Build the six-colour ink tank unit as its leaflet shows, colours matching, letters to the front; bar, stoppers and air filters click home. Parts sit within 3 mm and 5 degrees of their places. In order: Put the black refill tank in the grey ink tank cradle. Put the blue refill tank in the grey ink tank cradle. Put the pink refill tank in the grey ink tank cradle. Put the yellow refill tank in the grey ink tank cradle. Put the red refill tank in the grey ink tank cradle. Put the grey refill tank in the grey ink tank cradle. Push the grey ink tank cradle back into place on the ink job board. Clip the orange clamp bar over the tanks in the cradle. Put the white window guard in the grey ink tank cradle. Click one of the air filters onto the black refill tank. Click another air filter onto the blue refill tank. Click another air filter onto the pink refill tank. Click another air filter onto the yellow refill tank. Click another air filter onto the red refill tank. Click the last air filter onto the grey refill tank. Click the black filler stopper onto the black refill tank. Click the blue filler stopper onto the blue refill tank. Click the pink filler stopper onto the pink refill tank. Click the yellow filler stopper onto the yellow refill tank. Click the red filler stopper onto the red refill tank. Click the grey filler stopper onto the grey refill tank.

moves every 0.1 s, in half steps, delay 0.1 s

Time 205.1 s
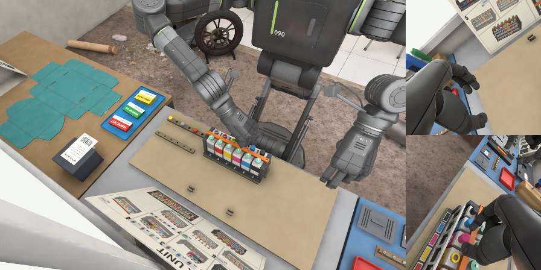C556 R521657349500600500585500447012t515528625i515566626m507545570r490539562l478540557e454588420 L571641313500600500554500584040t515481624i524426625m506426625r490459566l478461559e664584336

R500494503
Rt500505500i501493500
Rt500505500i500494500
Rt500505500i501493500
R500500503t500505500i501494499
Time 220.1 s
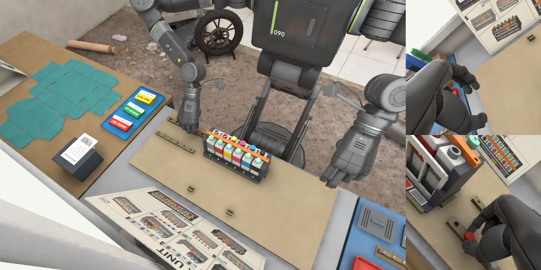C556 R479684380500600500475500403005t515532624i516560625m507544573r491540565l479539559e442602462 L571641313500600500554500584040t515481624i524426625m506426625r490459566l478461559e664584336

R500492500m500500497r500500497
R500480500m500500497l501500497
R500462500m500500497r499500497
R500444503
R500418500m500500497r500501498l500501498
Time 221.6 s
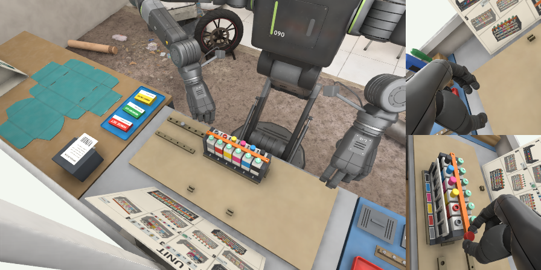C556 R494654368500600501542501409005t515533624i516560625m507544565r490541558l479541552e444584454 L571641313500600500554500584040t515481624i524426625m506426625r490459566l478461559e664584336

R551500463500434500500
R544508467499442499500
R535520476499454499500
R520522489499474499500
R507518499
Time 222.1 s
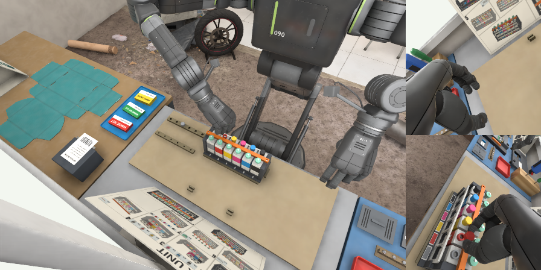C556 R506656359500600501582500443005t515533624i516560625m507544565r490542557l479541552e447590436 L571641313500600500554500584040t515481624i524426625m506426625r490459566l478461559e664584336

R499510504
hold
hold
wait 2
R499500501
R499504501
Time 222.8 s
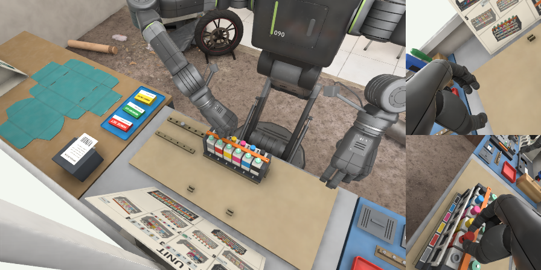C556 R507658358501600500584500447005t515533624i516560625m507544565r490542557l479541552e447592434 L571641313500600500554500584040t515481624i524426625m506426625r490459566l478461559e664584336

R499506501
R500508503
R500510503t502507498
hold
hold
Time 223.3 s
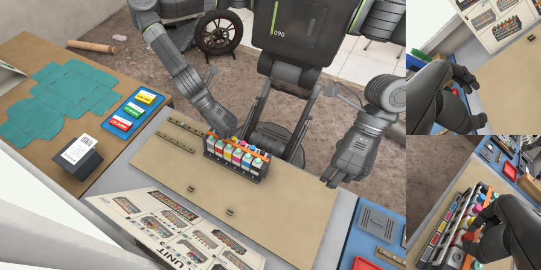C556 R507660358501600500584500446005t515533624i516560625m507544565r490542557l479541552e447593434 L571641313500600500554500584040t515481624i524426625m506426625r490459566l478461559e664584336

R500498503499500501500
hold
hold
R499500501t501505499i500495499
R499502501t500502500i500498500e500494500
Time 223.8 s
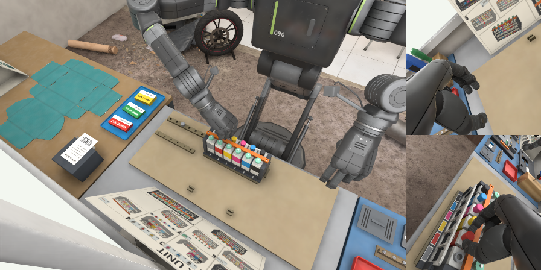C556 R507661358500600500584500447005t516533624i516560625m507544565r490542557l479541552e447593434 L571641313500600500554500584040t515481624i524426625m506426625r490459566l478461559e664584336

Rt500499500i500501500
Rt500499500
R500498503t500498500i500502500
R500492503t500498500i500502500
R500480503
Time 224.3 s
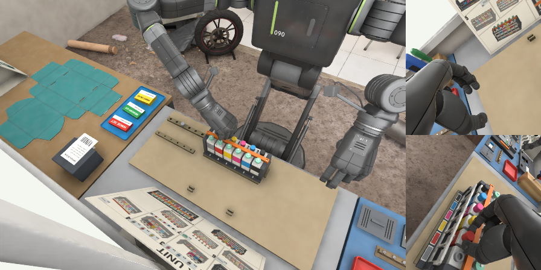C556 R507661358500600500584500446007t516531624i516562626m507544565r490542557l479541552e447592434 L571641313500600500554500584040t515481624i524426625m506426625r490459566l478461559e664584336

R500474503i500502500m500500502r500500502l500500502
R500480503t499499500m500501504l501498503
R500490503i499501500m500500504r500499506l500499505
Rm499500504r500500504l500499504
Rr500500503l500500504
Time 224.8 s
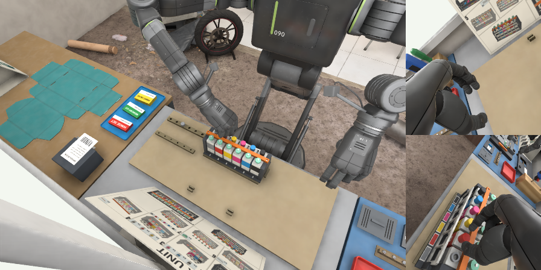C556 R507657359500600500584500446011t515529624i516564626m507545568r490541560l479539555e447591435 L571641313500600500554500584040t515481624i524426625m506426625r490459566l478461559e664584336

Rt500503500i500497500m500499505r500499504
R500496503t500505500i501494500m500499504
R500494503
Rt500505500i501494500
Rt500504500i501494500
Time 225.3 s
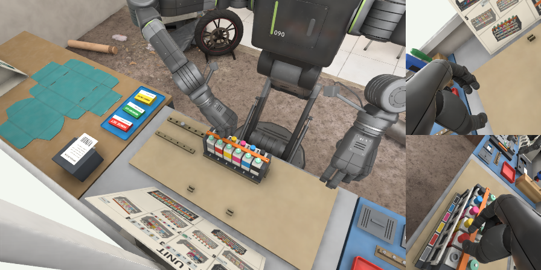C556 R507657359500600500584500446004t515533624i516560626m506543574r490540566l478539559e447591435 L571641313500600500554500584040t515481624i524426625m506426625r490459566l478461559e664584336

R500500503t499504500i500494500
Rt499504500i500494499
R501502501t500505500
R501504501t500505500
R499510501t500502499
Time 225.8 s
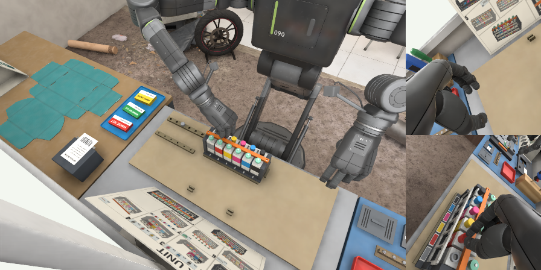C556 R507657359500600500584500446000t515539625i517552625m506543574r490540566l478539559e447591435 L571641313500600500554500584040t515481624i524426625m506426625r490459566l478461559e664584336

R497516503t501505498i501494498m500500499r500500498l501500499
R499520504m500500497r500500497l501500497
R496528504t501508498i501492498
R496528504m500500497r500500497l500500497
Ri501492497m500500497
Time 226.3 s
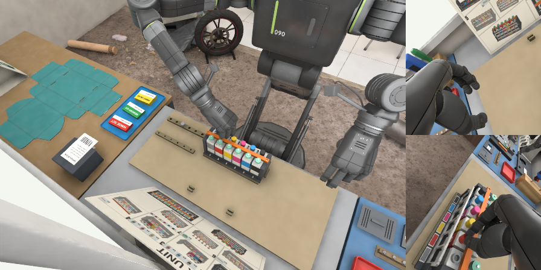C556 R507659358500600499584499446000t515540624i517552625m506543572r490540564l479539557e447592434 L572641313500600500554500584040t515481624i524426625m506426625r490459566l478461559e664584336

Rt501508497i502490496m500500497r500501497l500501498
Rt501509497i502489496m500500497l500501498
R496522504t501510497r500500498
R496502504t501505498i501494498m500500501r500499500l501499500
R492480509503504500500t500496500i499505500m500500504r500500502l500500502e497480511
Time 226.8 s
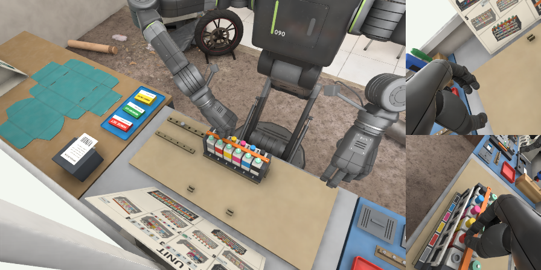C556 R507659358500600499584499446000t515540624i517552626m506543567r490541560l479540554e447592434 L572641313500600500554500584040t515481624i524426625m506426625r490459566l478461559e664584336

R469468523501526499500t500489500i498512500m500500506r500500502l501498503
R445466541500550500500t500489500i498513500m500500505r499501504l500498503
R426480559500566500500i499509500m500500502l500499503
R421490563500570500500m500500501r500500503
R418498563500572500500
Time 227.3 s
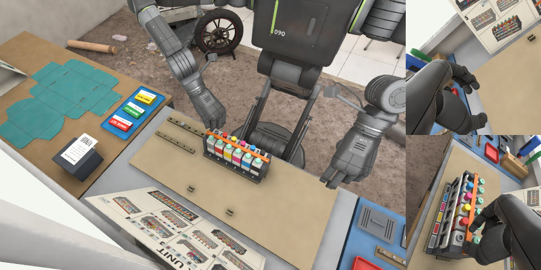C556 R497653366500600500564500423009t515530624i515563625m506543574r490541564l479538558e444586449 L571641313500600500554500584040t515481624i524426625m506426625r490459566l478461559e664584336

R420500559500572500500l500501501
R420500559500574500500r500500501
R418502560500574500500
R424520557500568500500
R435546549501558501500
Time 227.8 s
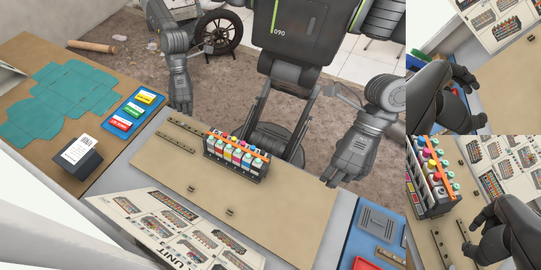C556 R475654382500600499503499400010t515529624i515564625m506543574r490540566l478539559e444589478 L571641313500600500554500584040t515481624i524426625m506426625r490459566l478461559e664584336

R461582529501536501500e500520508
R485606507501514501500
R499604499
R501586499
R501556501
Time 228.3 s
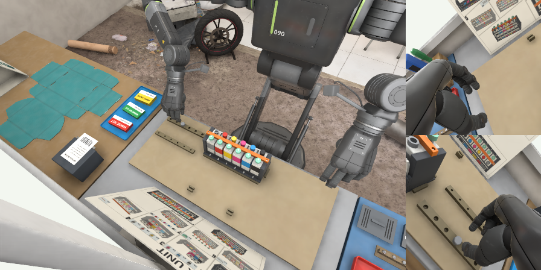C556 R466675389500600500475500403010t515529624i515564625m506543574r490540566l478539559e444595480 L571641313500600500554500584040t515481624i524426625m506426625r490459566l478461559e664584336

R501532501
hold
R500502500
hold
hold
hold
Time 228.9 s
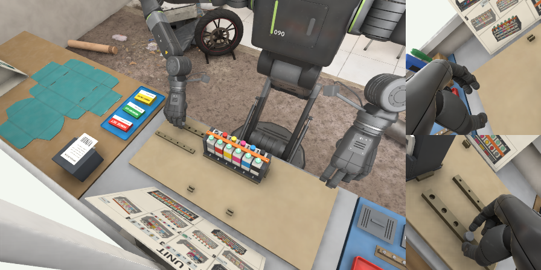C556 R466683389500600500475500403010t515529624i515564625m506543574r490540566l478539559e443599477 L571641313500600500554500584040t515481624i524426625m506426625r490459566l478461559e664584336

R500502500t500502500i500497500
R501504499t500504500i500495500
Ri500495500
R500500500t500504500i501495500
Rt500501500i500497499
Rt500505499i501493498m500500498r500500498l501500499
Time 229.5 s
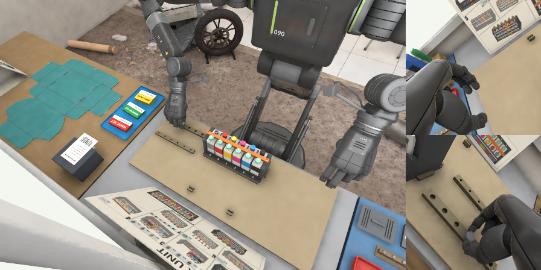C556 R466684388500600500475500403006t515531624i515560626m506543574r490540566l478539559e443599476 L571641313500600500554500584040t515481624i524426625m506426625r490459566l478461559e664584336

Rt501506498i501493497m500500497r500500497l501500497
Rt501508498i501492498m500500497
R501492501m500500497r500500497l500500497
R501482501m500500497r500500497
R500462500m500500497l500500498
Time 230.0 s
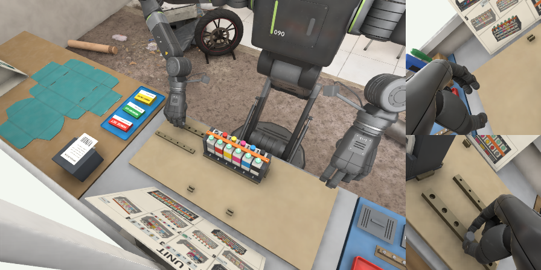C556 R466683388500600500475500403005t515532624i516559626m506544571r490540563l479539556e443599477 L571641313500600500554500584040t515481624i524426625m506426625r490459566l478461559e664584336

R500444500m500500497r500500497l501501498
R500416500e504470524
R504396499500498500500m500500497r500501498l500501498e503464528
R514394491500488500500
R527408481501472499500
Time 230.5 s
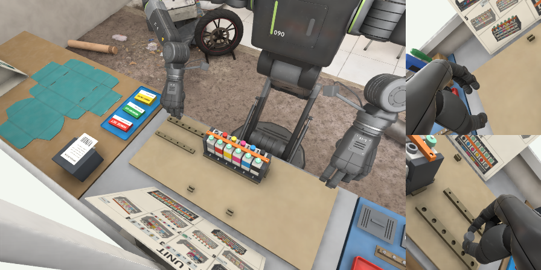C556 R466666388500600499476499403005t515532624i516559626m507544567r490540559l479540553e445593482 L571641313500600500554500584040t515481624i524426625m506426625r490459566l478461559e664584336

R541444467501454499500m500501499r499501499l500501499
R553478457500440500500
R562496451500434500500
R562498451500432500500e494472421
R562498451500432500500
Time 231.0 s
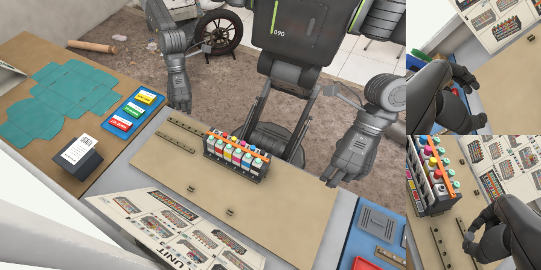C556 R478654380500600500518500402005t515532624i516559626m507545565r490542558l478542552e443587474 L571641313500600500554500584040t515481624i524426625m506426625r490459566l478461559e664584336

R563498453500432500500
R565500454499432499500
R560502456499434499500
R552510461499444499500
R542518471499456499500
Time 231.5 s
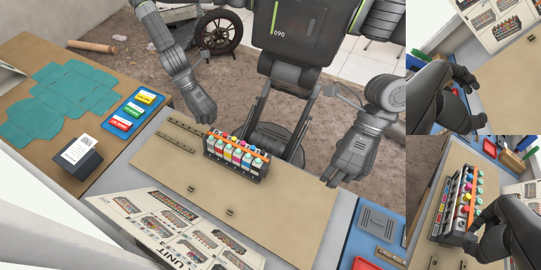C556 R494654367500600500571500430005t515532624i516559626m507545565r490542558l478542552e444586450 L571641313500600500554500584040t515481624i524426625m506426625r490459566l478461559e664584336

R523522486500474500500
R507520499
hold
R499502504
hold
